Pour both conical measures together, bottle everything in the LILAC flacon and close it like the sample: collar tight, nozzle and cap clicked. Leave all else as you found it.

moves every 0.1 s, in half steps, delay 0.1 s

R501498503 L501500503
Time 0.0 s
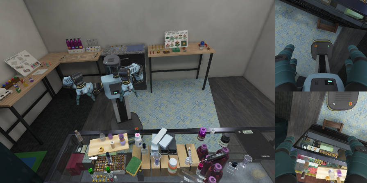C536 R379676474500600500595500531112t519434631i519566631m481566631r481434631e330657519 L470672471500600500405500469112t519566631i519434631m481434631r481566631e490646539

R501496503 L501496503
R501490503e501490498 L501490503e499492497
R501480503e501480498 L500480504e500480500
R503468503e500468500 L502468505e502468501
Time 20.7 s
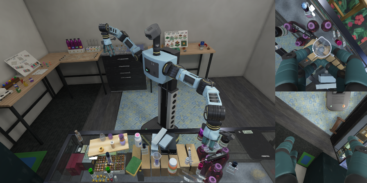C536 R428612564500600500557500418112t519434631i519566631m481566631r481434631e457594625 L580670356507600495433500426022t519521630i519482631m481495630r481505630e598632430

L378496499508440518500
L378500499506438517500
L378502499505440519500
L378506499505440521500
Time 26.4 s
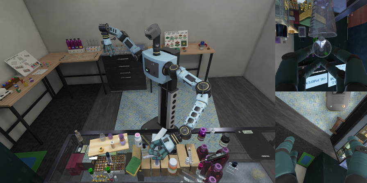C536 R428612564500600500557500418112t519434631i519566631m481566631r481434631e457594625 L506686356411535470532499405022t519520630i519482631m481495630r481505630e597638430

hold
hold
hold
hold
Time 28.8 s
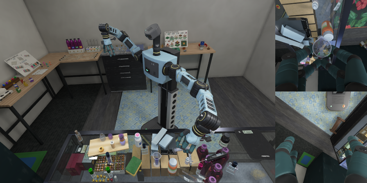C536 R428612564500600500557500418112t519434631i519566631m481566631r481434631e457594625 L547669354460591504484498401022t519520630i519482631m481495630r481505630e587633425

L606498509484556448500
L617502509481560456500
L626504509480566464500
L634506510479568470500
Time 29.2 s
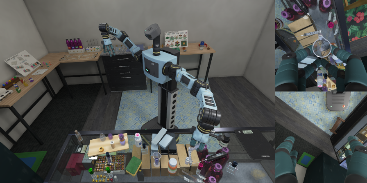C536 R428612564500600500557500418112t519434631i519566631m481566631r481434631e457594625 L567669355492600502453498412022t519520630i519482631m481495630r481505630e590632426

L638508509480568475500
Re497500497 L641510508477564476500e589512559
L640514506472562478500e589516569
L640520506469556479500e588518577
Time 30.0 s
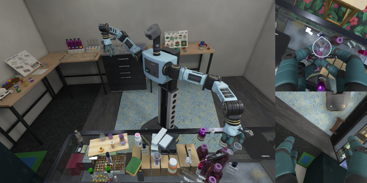C536 R428612564500600500557500418112t519434631i519566631m481566631r481434631e456594625 L616675355511594467406499467022t519520630i519482631m481495630r481505630e619636449

L620564500478522496500
L586590500486514497500i500518493e509532521
L548610499e498540506
L517610500
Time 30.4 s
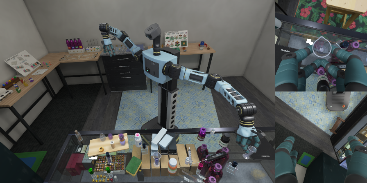C536 R428612564500600500557500418112t519434631i519566631m481566631r481434631e456594625 L637686355508588453401499483022t519520630i519482631m481495630r481505630e624640456

L504596501
L499566502
L499540504
L499522504
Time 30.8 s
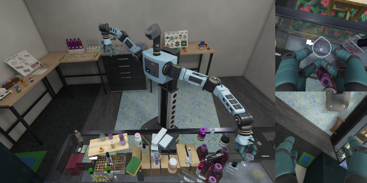C536 R428612564500600500557500418112t519434631i519566631m481566631r481434631e456594625 L639704354508588452401500484022t519520630i519482631m481495630r481505630e623646456

L499512504
L499506502
hold
hold
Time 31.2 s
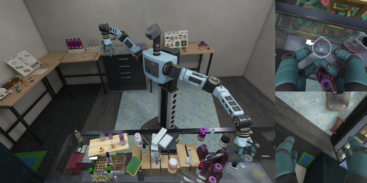C536 R428612564500600500557500418112t519434631i519566631m481566631r481434631e456594625 L639708355508587452401500484022t519520630i519482631m481495630r481505630e623646455

hold
Lt500490497i500514496m500513494r500487494
Lt500497499i500505499m500504498r500496498
Lt500501500i500499500m500499500r500501500
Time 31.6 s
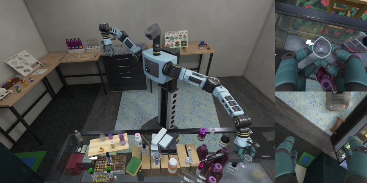C536 R428612564500600500557500418112t519434631i519566631m481566631r481434631e456594625 L639708355508587452401500484022t519520630i519482631m481495630r481505630e622646455

Lt500503500i500497500m500497500r500503500
Lt500505500i500495500m500495500r500505500
Lt500515500i500486499m500477500r500522500
Lt500511501i500490500r500522501
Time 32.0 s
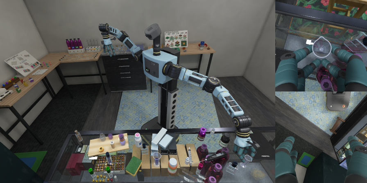C536 R428612564500600500557500418112t519434631i519566631m481566631r481434631e456594625 L639708354508588452401500484029t519524630i519479631m481491631r481509630e622646455

Lt500504501
Lt500498500m500492500
hold
hold
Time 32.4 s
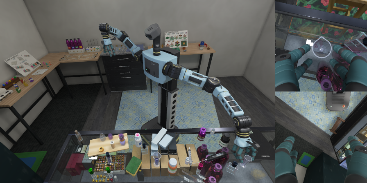C536 R428612564500600500557500418112t519434631i519566631m481566631r481434631e456594625 L639708354508588452401500484047t519532631i519469631m481471631r481529631e622646455

Lr500501500
hold
hold
L501484503
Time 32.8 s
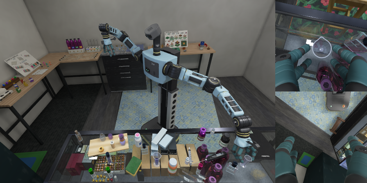C536 R428612564500600500557500418112t519434631i519566631m481566631r481434631e456594625 L639708354508588452401500484046t519531631i519469631m481470631r481530631e622646455

L501470503
L501448503
L499430504e508484507
L500412504e507484509
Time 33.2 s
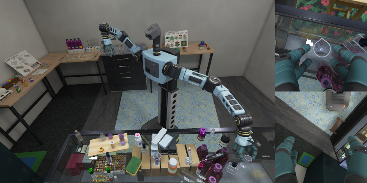C536 R428612564500600500557500418112t519434631i519566631m481566631r481434631e456594625 L639704354508588452401500484046t519531631i519469631m481470631r481530631e623645456

L501404503
L501408503
L499420502
L499440502
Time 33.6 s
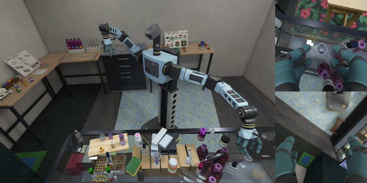C536 R428612564500600500557500418112t519434631i519566631m481566631r481434631e456594625 L640688355507588452401499483046t519531631i519469631m481470631r481530631e624641457

L500458500
L499476502
hold
hold
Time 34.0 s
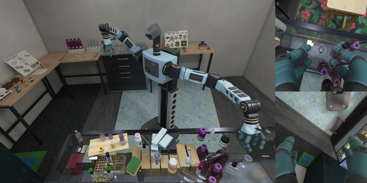C536 R428612564500600500557500418112t519434631i519566631m481566631r481434631e456594625 L639679355508588452401500484046t519531631i519469631m481470631r481530631e624639456

L501498503
hold
B500500499
B500498492
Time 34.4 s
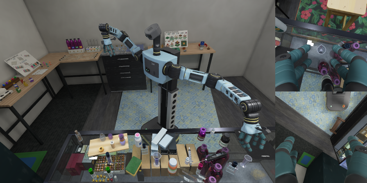C536 R428612564500600500557500418112t519434631i519566631m481566631r481434631e456594625 L639679355508588452401500484046t519531631i519469631m481470631r481530631e624639456

B501496478
B502493462
B502490448
B502488439
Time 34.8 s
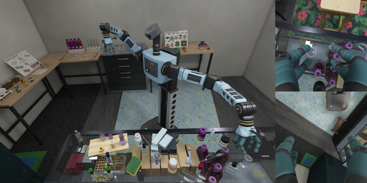C536 R429612572500600500552500414112t519434631i519566631m481566631r481434631e460594631 L626679350504588452401499490046t519531631i519469631m481469631r481530631e617639453

B503487433
B503486430
B502487432
B502488438
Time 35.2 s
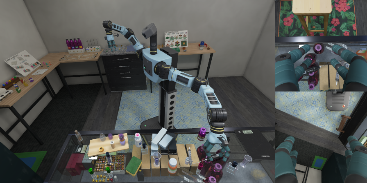C536 R431612599500600500534500406112t519434631i519566631m481566631r481434631e474594651 L581679343495588452400500510046t519531631i519469631m481469631r481530631e593639445

B502490448
B502492460
B501495475
B502498490
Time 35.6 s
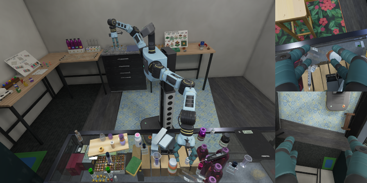C536 R437612621500600500518500402112t519434631i519566631m481566631r481434631e488594664 L544679343488588453403500525046t519531631i519469631m481469631r481530631e572638442

B510499495
B524497490
B537495483
B543493479
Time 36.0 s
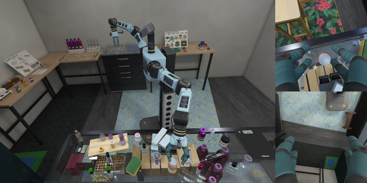C536 R437611624499600500515500401112t519434631i519566631m481566631r481434631e487594666 L535679343485587454404499529046t519531631i519469631m481469631r481530631e563639441

B542493480
B534495484
B519497491
hold
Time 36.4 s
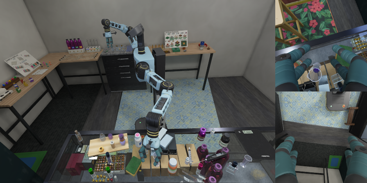C536 R418613630501600500509500400112t519434631i519566631m481566631r481434631e475594669 L500679344484588455406501534046t519531631i519469631m481469631r481530631e539638440

hold
hold
hold
hold
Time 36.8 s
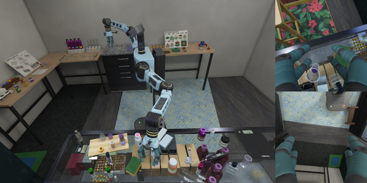C536 R422611630499600500509500400112t519434631i519566631m481566631r481434631e475594669 L502679344483587455406499534046t519531631i519469631m481469631r481530631e538639440

hold
hold
hold
hold
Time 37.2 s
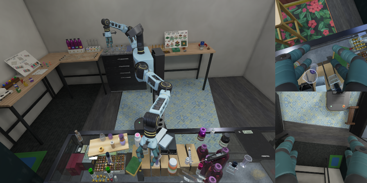C536 R419612630500600500509500400112t519434631i519566631m481566631r481434631e475594669 L500679344483588455406500534046t519531631i519469631m481469631r481530631e537639440

hold
hold
hold
L505502510502492501500t500505501i500495500m500494500r500506500
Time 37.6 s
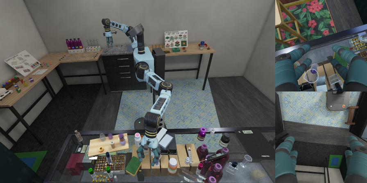C536 R420612630500600500509500400112t519434631i519566631m481566631r481434631e475594669 L500679344483588455406500534046t519531631i519469631m481469631r481530631e537639440

L509506516506480500500
L513510522513462501500t500504500
L511510521516446502500m500498500
L509510521518432503500
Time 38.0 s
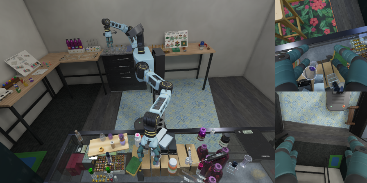C536 R420612630500600500509500400112t519434631i519566631m481566631r481434631e475594669 L501680346488589456403498524055t519536632i519465631m481465631r481535631e538638440

L508510518517424500500e470492484
L508508518516420498500
L506506517512420496500
L506506517509418495500
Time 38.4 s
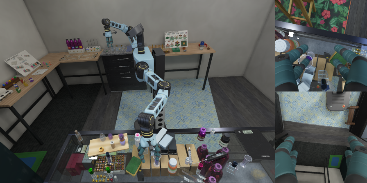C536 R420612630500600500509500400112t519434631i519566631m481566631r481434631e475594669 L503682349505593464402497480056t519536631i519464631m481464631r481536631e534636438

L507508516505418493500
L507508516502418490500
L507508516498420488500
L508508518492420486500
